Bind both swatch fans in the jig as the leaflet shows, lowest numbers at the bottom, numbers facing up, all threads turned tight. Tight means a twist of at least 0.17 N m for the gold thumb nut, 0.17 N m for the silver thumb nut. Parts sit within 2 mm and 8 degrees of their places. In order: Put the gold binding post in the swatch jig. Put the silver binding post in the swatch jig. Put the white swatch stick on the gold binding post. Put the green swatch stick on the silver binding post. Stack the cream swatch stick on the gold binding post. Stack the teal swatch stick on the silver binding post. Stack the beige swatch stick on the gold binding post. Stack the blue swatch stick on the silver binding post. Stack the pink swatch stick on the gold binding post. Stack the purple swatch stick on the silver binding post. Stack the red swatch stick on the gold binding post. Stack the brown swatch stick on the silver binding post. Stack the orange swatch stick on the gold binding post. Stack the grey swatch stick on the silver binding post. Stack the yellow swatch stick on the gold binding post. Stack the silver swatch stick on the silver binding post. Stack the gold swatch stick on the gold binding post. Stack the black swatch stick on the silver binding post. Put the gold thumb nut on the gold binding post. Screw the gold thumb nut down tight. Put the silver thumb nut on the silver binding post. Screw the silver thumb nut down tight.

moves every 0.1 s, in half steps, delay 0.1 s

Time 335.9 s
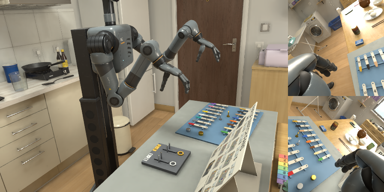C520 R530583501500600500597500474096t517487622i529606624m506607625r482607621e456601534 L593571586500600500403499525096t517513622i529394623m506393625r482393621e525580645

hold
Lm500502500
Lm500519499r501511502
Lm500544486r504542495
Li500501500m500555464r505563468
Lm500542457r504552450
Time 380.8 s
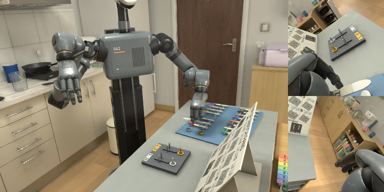C520 R430566454500600500527500404096t517487622i529606623m506607625r482607621e387591516 L554628500498600500538501593004t516469624i525442625m506456570r487460562e573594609

L437498416499496502500
L437496416497496500500
R497500500 L437496416497494500500
L437496416497494503500
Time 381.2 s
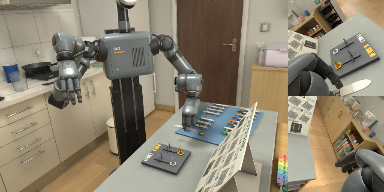C520 R430566454500600500527500404096t517487622i529606623m506607625r482607621e387591516 L542627484497600500535501594004t516469624i525442625m506456570r487460562e570600588

L442502425499496502500
L448510437499496502500
L457520455
R502500501 L470526476497498500500
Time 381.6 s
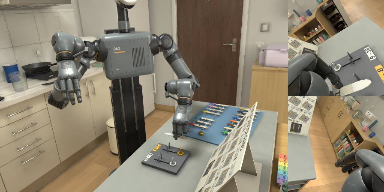C520 R429566454500600500527500404096t517487622i529606623m506607625r482607621e386591517 L529627467496600500531502595004t516469624i525442625m506456570r487460562e563602571

L483522492
R502498501 L493512499
hold
hold
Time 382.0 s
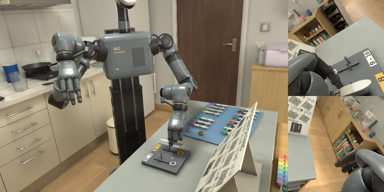C520 R429566454500600500527500404096t517487622i529606623m506607625r482607621e387591516 L523632462496600499530503595004t516469624i525442625m506456570r487460562e560603568

hold
L494506498
L491510495501500498500
L493510497
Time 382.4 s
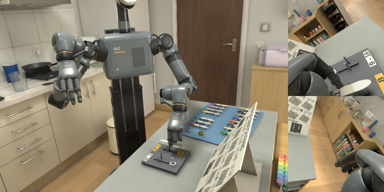C520 R430566454500600500527500404096t517487622i529606623m506607625r482607621e387591516 L522633461496600498530503595004t516469624i525442625m506456570r487460562e560604568

L497506497
L500508500
L502508501
Lt502495499m500500499r500499499
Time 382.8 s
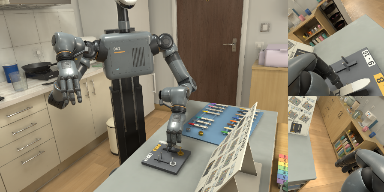C520 R430566454500600500527500404096t517487622i529606623m506607625r482607621e387591516 L521635461497600499530502595004t516469624i525442625m506456570r487460562e559604567

hold
hold
L500512500
L500524500
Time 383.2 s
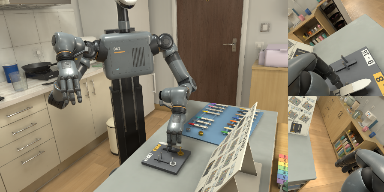C520 R430566454500600500527500404096t517487622i529606623m506607625r482607621e387591516 L522635461497600499530502595004t517469624i525442625m506456569r487459561e559604567

L500528500
L500524500
L500514500
hold
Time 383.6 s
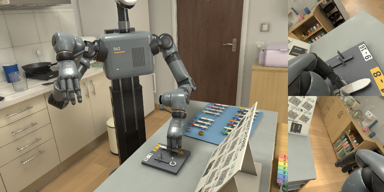C520 R430566454500600500527500404096t517487622i529606623m506607625r482607621e387591516 L522640461497600499530502595004t517469624i525442625m506456569r487459561e558605568

hold
hold
Lt501498499i500502499
Lt500499500i500501500
Lt500501500i500499500
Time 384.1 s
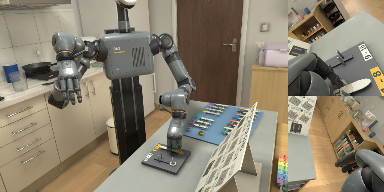C520 R430566454500600500527500404096t517487622i529606623m506607625r482607621e387591516 L522640461497600499530502595004t517469624i525441625m506456569r487459561e558605568

R500500500 Lt500502500i500498500
Lt500503500i500498500
Lt500504500i500497500
Lt500508500i501493500m500500502r500501502
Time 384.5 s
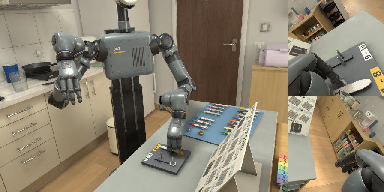C520 R430566454500600500527500404096t517487622i529606623m506607625r482607621e387591516 L522640461497600499530502595005t517470624i525440625m506456569r487459561e558605568

Lt500509500m500500504r500501504
Lt500508500m500500504r500501504
L502502501t500506500m500500503r500500503
Lm500500502r500500502
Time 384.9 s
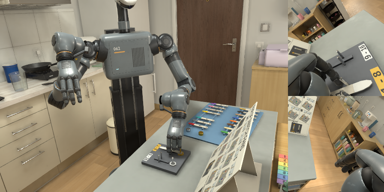C520 R429566454500600500527500404096t517487622i529606623m506607625r482607621e386591516 L522641461497600499530502595015t517476623i525433625m506456572r487460564e558605568

hold
L502482501t500502501m500500501r500500501
L503450503t500501501
L516434515t500497500
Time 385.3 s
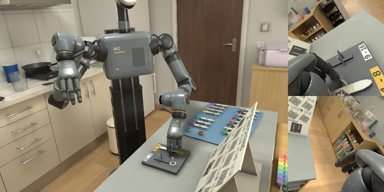C520 R430566454500600500527500404096t517487622i529606623m506607625r482607621e386591516 L522640461497600499530502595019t517480623i525432625m506456574r487460566e558604568

L541448541501502498500t500495500
L562470560501506498500
L573488569500506500500t500497500
L577498570500506500500e535488582
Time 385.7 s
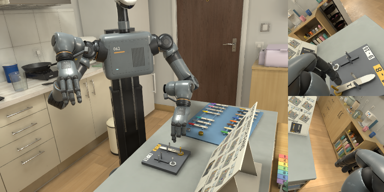C520 R429566454500600500527500404096t517487622i529606623m506607625r482607621e387591516 L529629469498600499532502595015t517476624i525432625m506456575r487460567e565602574

L576502571501506498500e530484581
L577500567501506498500
L580500559501506498500
L586500549501506498500
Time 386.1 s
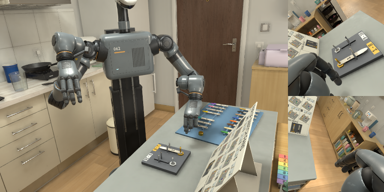C520 R430566454500600500527500404096t517487622i529606623m506607625r482607621e387591516 L546628484498600499536502593014t517475624i525432625m506456575r487460567e572599592

L596502536503506500500
L601500517503506500500
L602500500501506498500
L603500490501506498500e522480482
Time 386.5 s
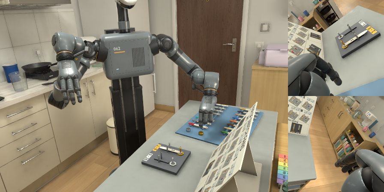C520 R430566454500600500527500404096t517487622i529606623m506607625r482607621e387591516 L566628492499600499540501592014t517475624i525432625m506456575r487460567e578591601

L602500487501506498500
L600504488500506497500
L594512488500504497500
L576526492
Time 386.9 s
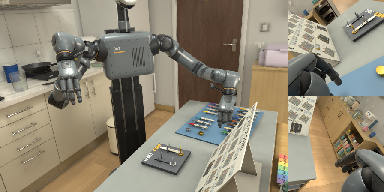C520 R430566454500600500527500404096t517487622i529606623m506607625r482607621e386591516 L588629489500600500544500590014t517475624i525432625m506456575r487460567e583587596

L548540495500502500500
R500500500 L524538499
L508518499
L498504499
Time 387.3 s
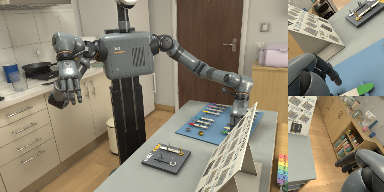C520 R430566454500600500527500404096t517487622i529606623m506607625r482607621e387591516 L600636488499600500546500589014t517475624i525432625m506456575r487460567e584587591

L498500499
hold
L500508500
L499522502500502500500
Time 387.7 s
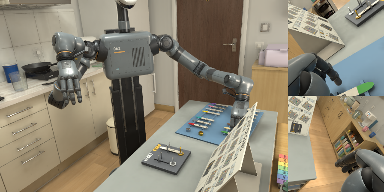C520 R430566454500600500527500404096t517487622i529606623m506607625r482607621e387591516 L600636488500600500546500589014t517475624i525432625m506456575r487460567e584587591

L500530503
L500528500
L500518500
hold
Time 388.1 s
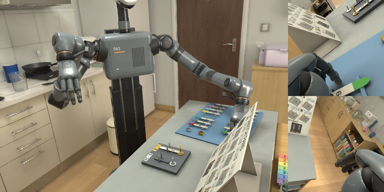C520 R430566454500600500527500404096t517487622i529606623m506607625r482607621e387591516 L600642488500600500547500588014t517475624i525432625m506456575r487460567e583588590

hold
Lt500497500i500504500
Lt500495500i500506500
Li500507500
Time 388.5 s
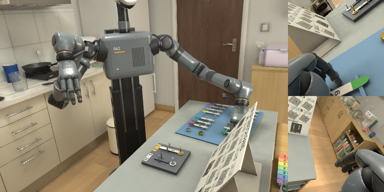C520 R430566454500600500527500404096t517487622i529606623m506607625r482607621e387591516 L600642488500600500547500588013t517474624i525433625m506456575r487460567e583588590

Lt500495500i499507499
Lt500495500i499508499
L502500501
Lt500498499i500503499
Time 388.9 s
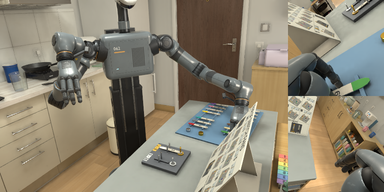C520 R430566454500600500527500404096t517487622i529606623m506607625r482607621e387591516 L600642488500600500547500588004t517469624i525440625m506456575r487460567e583588590

Lt501496498i500504498m500500498r500500498
Lm500500497r500500497
L498500499t501494499i500505499
Lm500500497r500500497
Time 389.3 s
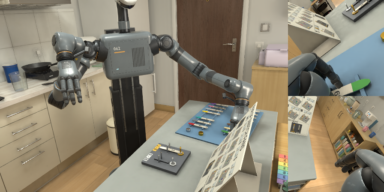C520 R430566454500600500527500404096t517487622i529606623m506607625r482607621e387591516 L600643488500600500547500588004t517469623i525441625m506456572r487460564e583588591

hold
hold
hold
L497496500
L489476501
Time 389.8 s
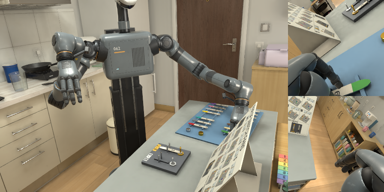C520 R430566454500600500527500404096t517487622i529606623m506607625r482607621e387591516 L600642488500600500547500588003t516469624i525441625m506456570r487460562e583588590

L476454504
L445442507500498500500
L417444510500494500500
L402460514502494501500
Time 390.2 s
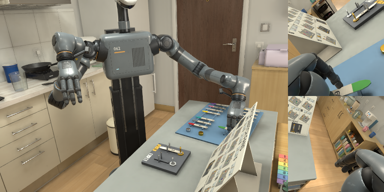C520 R430566454500600500527500404096t517487622i529606623m506607625r482607621e387591516 L594634489500600500546500589003t516468624i525441625m506456570r487460562e583587594

L395478513500496503500
L390492509500494503500
R500500500 L389498504499494502500
R500500500 L392498488499494502500e470534489
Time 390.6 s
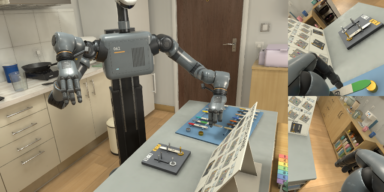C520 R430566454500600500527500404096t517487622i529606623m506607625r482607621e387591516 L575628491499600500543501590003t516468624i525441625m506456570r487460562e580590600

L398498467500494503500e470536463
L407498443500496503500e473534435
L417498428499496502500
L424496419499496502500
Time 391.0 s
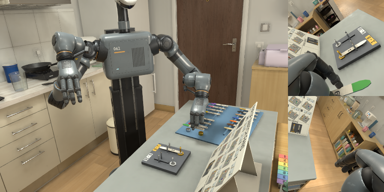C520 R430566454500600500527500404096t517487622i529606623m506607625r482607621e387591516 L552628487498600500538501592003t516468624i525441625m506456570r487460562e574597593

L427494416499494502500
L427496416499494502500
L427496418499494502500
L428496417499496502500
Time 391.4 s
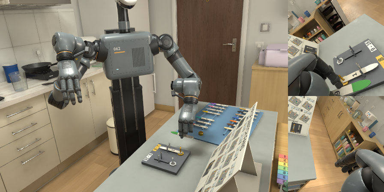C520 R430566454500600500527500404096t517487622i529606623m506607625r482607621e387591516 L534627467497600499534502594003t516468624i525441625m506456570r487460562e567601573

L430498418499496502500
L437504429499496502500
L444512442497496500500
L459522465
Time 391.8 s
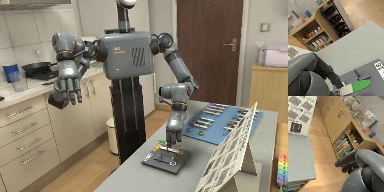C520 R430566454500600500527500404096t517487622i529606623m506607625r482607621e387591516 L519627450496600500531502595003t516468624i525441625m506456570r487460562e558599555

L474528484
L488520496
L498508499
hold
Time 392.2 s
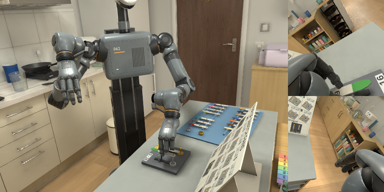C520 R430566454500600500527500404096t517487622i529606623m506607625r482607621e387591516 L512632445496600499530502595003t516468624i525441625m506456570r487460562e552599550

hold
L497506500500498500500
L493510499500496500500
L493510499
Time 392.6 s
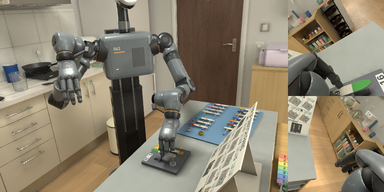C520 R430566454500600500527500404096t517487622i529606623m506607625r482607621e387591516 L512632444496600498530503595003t516468624i525441625m506456570r487460562e552600551

L497508500
L500508500
L502508501
hold
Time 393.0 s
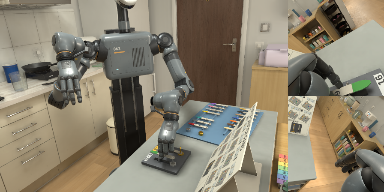C520 R430566454500600500527500404096t517487622i529606623m506607625r482607621e387591516 L511635444496600498528503596003t516468624i525441625m506456570r487460562e551600551

hold
hold
L500512500
L500524500
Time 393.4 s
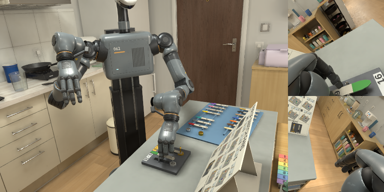C520 R430566454500600500527500404096t517487622i529606623m506607625r482607621e387591516 L511635444496600498529503596003t516468624i525441625m506456570r487460562e551600551

L500526500
L500522500t502496499i499506498m500500499r500499499
L500514500
hold
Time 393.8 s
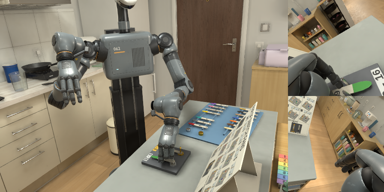C520 R430566454500600500527500404096t517487622i529606623m506607625r482607621e387591516 L511640444496600499529503596003t516468624i525441625m506456570r487460562e551601552

hold
L500502500501500498500t501498499i500503499
Lt500500501i500500501
Lt500501500i500499500
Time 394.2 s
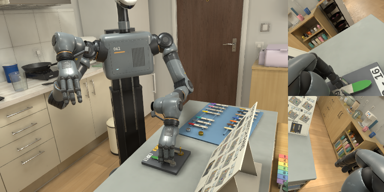C520 R430566454500600500527500404096t517487622i529606623m506607625r482607621e387591516 L511641444497600499529502596004t517469623i525441625m506456569r487459561e550601552

Lt500502500i500499499
R500500500 Lt500503500i500498499
Lt500504500i500497500
Lt500509500i501492500m500500502r500501502
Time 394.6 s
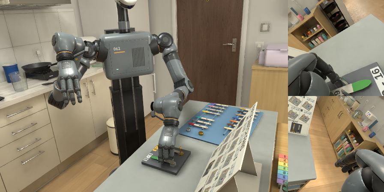C520 R430566454500600500527500404096t517487622i529606623m506607625r482607621e387591516 L511641444497600499529502596006t517469623i525438625m506456569r487459561e550601551

L502502501t500510500i500494500m500500504r500501504
Lt500509500m500500504r500501504
Lt500506500m500500503r500500503
Lm500500502r500500502
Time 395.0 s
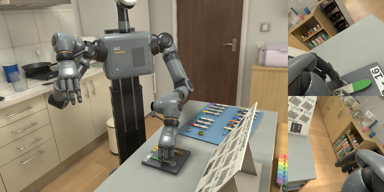C520 R429566454500600500527500404096t517487622i529606623m506607625r482607621e387591516 L511641444497600499529502596016t517477623i525432625m506456573r487460565e550601551

hold
L502482501
L503446503t500501501
L516432518t500497501
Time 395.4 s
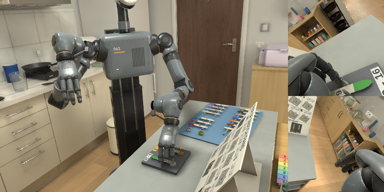C520 R430566454500600500527500404096t517487622i529606623m506607625r482607621e387591516 L511638445497600499529502596019t517480623i525432625m506456574r487460566e551601552

L541448545500504500500t500495500
L561474567i500501500
L572490576500504500500t500497500
L573498579501506498500
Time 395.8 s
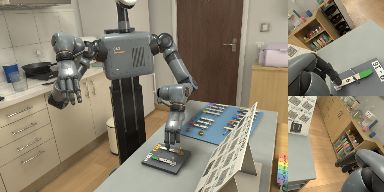C520 R429566454500600500527500404096t517487622i529606623m506607625r482607621e387591516 L521628455497600498530502595015t517476624i525432625m506456575r487460566e558601558

L574502580501506498500t500499500
L573502579503506500500
L570502579503506500500
L574500580501506498500
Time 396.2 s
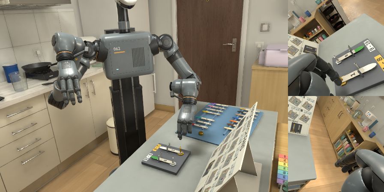C520 R430566454500600500527500404096t517487622i529606623m506607625r482607621e387591516 L536628472497600499534502594013t517475624i525433625m506456575r487460566e568601576

L575500579501506498500
L580500572
L585502563503504500500
L592502548501506498500e521468553
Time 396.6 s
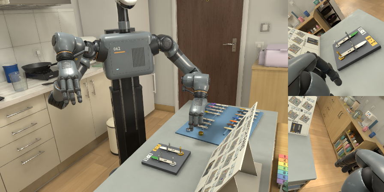C520 R430566454500600500527500404096t517487622i529606623m506607625r482607621e387591516 L551628486498600499537502593013t517475624i525433625m506456575r487460566e575596595

L599500533501506498500e521470535
L605500520501506498500e522472518
L608500512
L606500508501504498500
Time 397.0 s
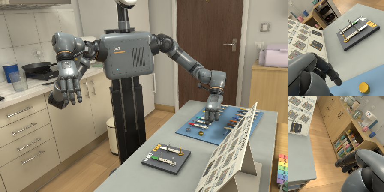C520 R430566454500600500527500404096t517487622i529606623m506607625r482607621e387591516 L572628494499600499541501591013t517475624i525433625m506456575r487460566e580589604

L605500507501506498500
L605504507
L600512506500504500500
L582526507501504498500
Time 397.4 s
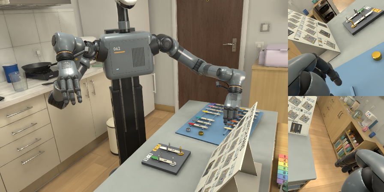C520 R430566454500600500527500404096t517487622i529606623m506607625r482607621e387591516 L595629496499600500544500590013t517475624i525433625m506456575r487460566e585584602

L550540504
L524538502
L507520501
L500504500498500499500
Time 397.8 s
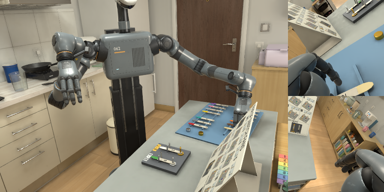C520 R430566454500600500527500404096t517487622i529606623m506607625r482607621e387591516 L607636497500600500546500589013t517475624i525433625m506456575r487460566e586584598

hold
hold
L502514501
L502528501500502500500
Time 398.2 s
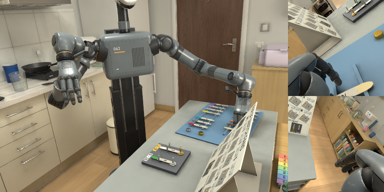C520 R430566454500600500527500404096t517487622i529606623m506607625r482607621e386591516 L607636497500600500546500589013t517475624i525433625m506456575r487460566e585584598

L500530500
L500522500
L500512500
hold
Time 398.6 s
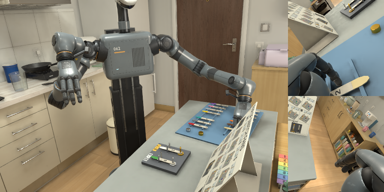C520 R430566454500600500527500404096t517487622i529606623m506607625r482607621e386591516 L607642497500600500547500588013t517475624i525433625m506456575r487460566e584586597

hold
Li500499500
Lt500497500i500504500
Lt500495500i500506500
hold
Lt500496500i500507499
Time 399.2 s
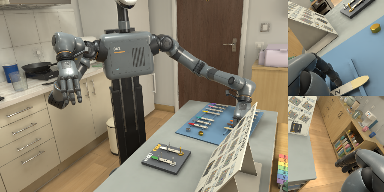C520 R430566454500600500527500404096t517487622i529606623m506607625r482607621e386591516 L607642497500600500547500588010t517472624i525435625m506456575r487460566e584586597

Lt500496500i500507500
Lt500496500
Lt500497499i500503499
Lt501496499i500503498m500500498r500500498
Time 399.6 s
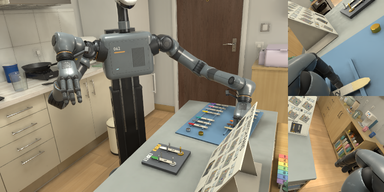C520 R430566454500600500527500404096t517487622i529606623m506607625r482607621e386591516 L607642497500600500547500588004t517470624i525441626m506456575r487460566e584586597

Lm500500497r500500497
hold
Lt501497499m500500497r500500497
hold
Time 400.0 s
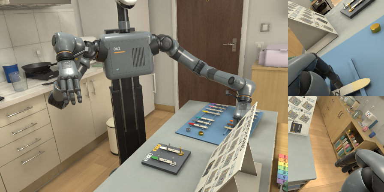C520 R430566454500600500527500404096t517487622i529606623m506607625r482607621e386591516 L608642497500600500547500588004t517469624i525441625m506456572r487460564e584586597

hold
hold
L497496500
L488476498
L474452497500498500500
